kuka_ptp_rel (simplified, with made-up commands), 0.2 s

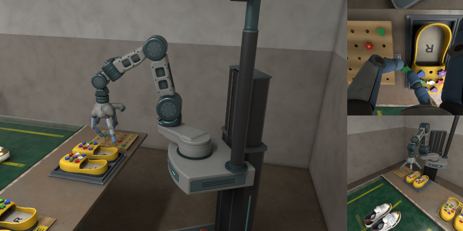R joints 62 -44 5 123 0 52 -36, 428 -245 94, -1 0 -100, 96 29 -1, 17, tips 0 -17 158, 119 0 143, 0 18 157, -120 0 142. Torso joints 536. Base. Camera 451 1114 722, -24 -90 -37, -97 25 2

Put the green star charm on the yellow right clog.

PTP_REL {A1 -5.78, A2 1.06, A3 3.89, A4 -4.27, A5 -0.02, A6 0.16, A7 10.73}
GRIP(2.1)
